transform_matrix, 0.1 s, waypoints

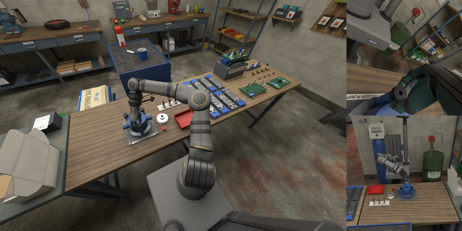R 417 136 130, 0 1 -100, -76 65 0, 26, tips 13 17 105, 20 56 106, 5 56 105. Base. Camera 8 124 660, 56 -28 -78, -45 -89 0
matrix: -0.649 -0.761 0.000 0.417 -0.761 0.649 0.007 0.136 -0.005 0.005 -1.000 0.130; gripper: 0.026; thumb: 0.013 0.017 0.105; index: 0.020 0.056 0.106; middle: 0.005 0.056 0.105
base: 0.000 0.000 0.000

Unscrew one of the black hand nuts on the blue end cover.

matrix: -0.642 -0.766 0.004 0.418 -0.766 0.642 -0.005 0.134 0.002 -0.006 -1.000 0.131; gripper: 0.029; thumb: 0.012 0.016 0.105; index: 0.020 0.057 0.105; middle: 0.005 0.059 0.105
base: 0.000 -0.001 0.000
